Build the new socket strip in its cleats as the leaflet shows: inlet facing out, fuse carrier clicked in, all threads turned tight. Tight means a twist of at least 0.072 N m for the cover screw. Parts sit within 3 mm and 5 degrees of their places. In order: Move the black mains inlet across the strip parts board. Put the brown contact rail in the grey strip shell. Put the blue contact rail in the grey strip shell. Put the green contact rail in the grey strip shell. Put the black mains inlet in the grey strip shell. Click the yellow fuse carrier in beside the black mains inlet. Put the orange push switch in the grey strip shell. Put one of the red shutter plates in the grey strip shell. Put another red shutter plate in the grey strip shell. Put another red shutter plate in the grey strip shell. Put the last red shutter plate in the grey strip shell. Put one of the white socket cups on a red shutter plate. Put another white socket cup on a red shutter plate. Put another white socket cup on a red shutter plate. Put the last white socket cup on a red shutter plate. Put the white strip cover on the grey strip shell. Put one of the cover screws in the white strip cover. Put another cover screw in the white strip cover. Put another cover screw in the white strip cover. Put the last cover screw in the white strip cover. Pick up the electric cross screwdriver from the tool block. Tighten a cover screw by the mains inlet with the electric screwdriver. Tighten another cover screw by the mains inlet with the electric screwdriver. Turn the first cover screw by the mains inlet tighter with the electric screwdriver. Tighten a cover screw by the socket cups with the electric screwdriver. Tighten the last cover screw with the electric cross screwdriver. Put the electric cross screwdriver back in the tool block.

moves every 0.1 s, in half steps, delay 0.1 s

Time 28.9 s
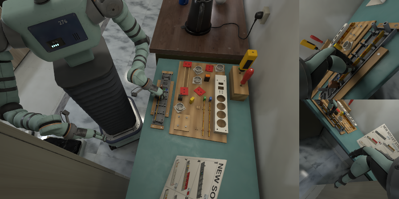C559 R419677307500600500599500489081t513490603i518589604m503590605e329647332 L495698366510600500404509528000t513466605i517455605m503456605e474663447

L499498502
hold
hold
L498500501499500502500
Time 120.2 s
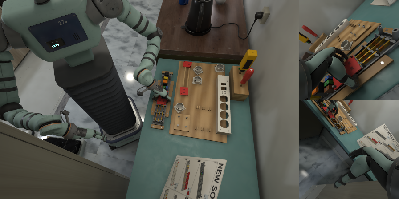C559 R419677307500600500599500489081t513490603i518589604m503590605e329647332 L499699363497599489402499522037t513495595i513427596m505463561e493653447

L499478504t500499499i500501499m500500501
L505460509500496500500
L521454529502484499500
L540454550502470499500e489498526
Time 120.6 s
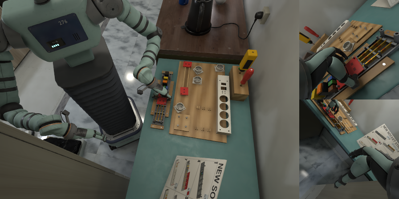C559 R419677307500600500599500489081t513490603i518589604m503590605e329647332 L499695364497599489402499520036t513494594i513428595m505463562e492653447

L554464567502462499500e488496535
L561478576504462499500e487496539
L564484579504466499500e491490545
L562486580504472499500e498480549
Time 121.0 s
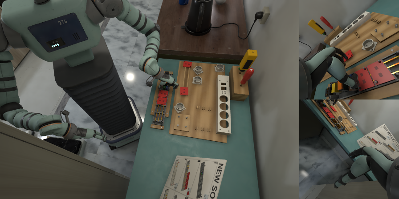C559 R419677307500600500599500489081t513490603i518589604m503590605e329647332 L510688377499600490400499495035t513494594i513428595m505463562e490652455

L560488582504480501500e507464556
L559488585504488501500e511450564
L555488586506496498500e510440568
L553492584506502498500e508432569
